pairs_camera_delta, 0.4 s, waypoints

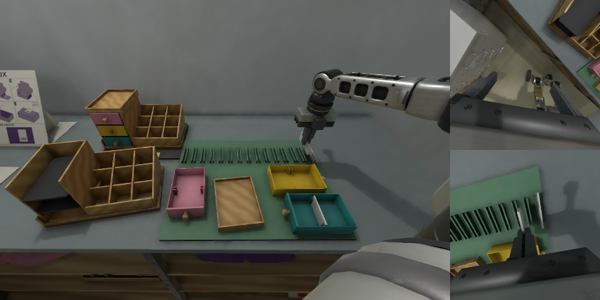R 285 -32 648, 0 75 66, 100 0 0, 3. L -474 98 167, 0 75 66, 87 -33 37, 110. Base. Head -30 41. Camera 1342, 0 -75 -66

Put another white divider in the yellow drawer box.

R: position x=-60 y=+76 z=-93 rotation rx=+0.3 ry=+0.1 rz=-0.1 grip=-3 | L: position x=+0 y=+0 z=+0 | base forward=+0 left=+0 turn_left=+0.0
